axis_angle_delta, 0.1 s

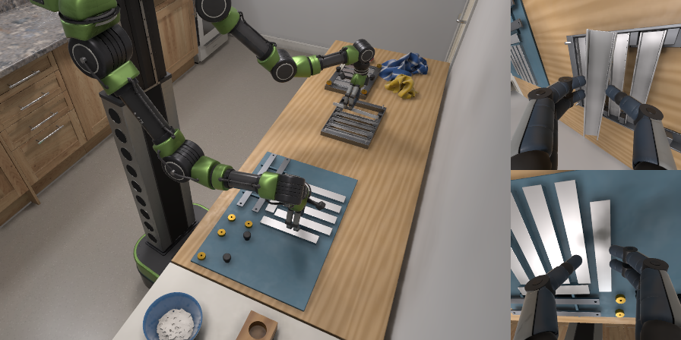R 615 -37 934, 2 7 -100, 17 -98 -7, 39, tips 0 -29 146, 12 27 147, -12 27 147. L 488 615 955, 6 -55 -83, 2 84 -55, 27, tips 0 22 145, 12 -22 146, -12 -22 147. Base. Camera 956 -752 1904, -42 59 -69, 82 58 0

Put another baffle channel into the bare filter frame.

right position: 0.3 -1.4 -1.7; rotation: -0.97 0.22 0.01 4.5; gripper: 3.9; thumb: 0.0 0.0 0.0; index: 0.0 0.0 0.0; middle: 0.0 0.0 0.0
left position: -0.9 7.0 -1.8; rotation: 0.93 0.20 0.30 17.1; gripper: 1.2; thumb: 0.0 -1.5 -0.5; index: 0.0 1.2 -0.3; middle: 0.0 1.2 -0.4
base: 0.0 0.0 0.0
